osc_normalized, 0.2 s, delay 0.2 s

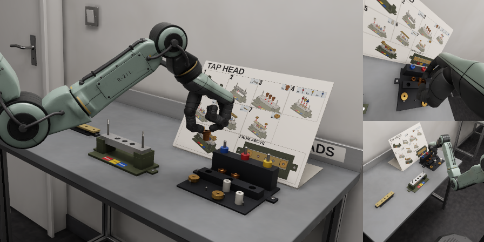R 656 -253 139, 1 -1 -100, 93 -38 1, 7, tips 22 37 129, 24 72 131, 8 54 76, -13 52 68. Camera -70 -858 453, 69 66 -29, 71 -71 6

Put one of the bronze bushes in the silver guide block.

[-0.083, 0.266, 0.084, -0.002, 0.001, 0.222, 1.00, 0.000, 0.000, 0.000, 0.000, 0.000, 0.000, 0.000, 0.000, 0.000, 0.000, 0.000, 0.000]
